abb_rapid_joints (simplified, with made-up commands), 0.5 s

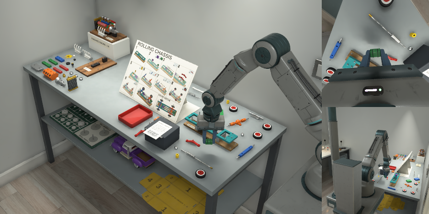R joints -1 44 -1 105 1 31 45, 566 0 74, 0 0 -100, 72 70 0, 29. Torso joints 581. Base. Camera -196 1053 1134, 58 -58 -57, -71 -71 0
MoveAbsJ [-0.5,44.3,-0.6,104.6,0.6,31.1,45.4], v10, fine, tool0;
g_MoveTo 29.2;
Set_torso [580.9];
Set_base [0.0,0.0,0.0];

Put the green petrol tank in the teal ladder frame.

MoveAbsJ [3.0,40.9,-9.6,109.4,11.2,30.9,62.5], v200, fine, tool0;
g_MoveTo 23.2;
